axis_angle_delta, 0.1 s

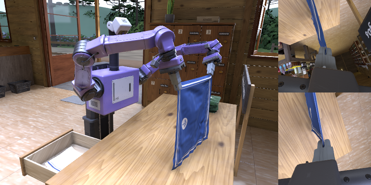R 583 -159 1206, 30 21 -93, 95 0 30, 2. L 586 225 1210, 22 -72 -66, 89 -14 44, 2. Base. Camera 935 -878 1414, -58 76 -29, 79 62 2

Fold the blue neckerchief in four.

right position: -2.9 -0.1 -0.6; rotation: 0.01 1.00 0.00 1.1; gripper: 0.0
left position: -3.0 0.0 -0.6; rotation: 0.01 1.00 0.00 1.1; gripper: 0.0
base: 0.0 0.0 0.0
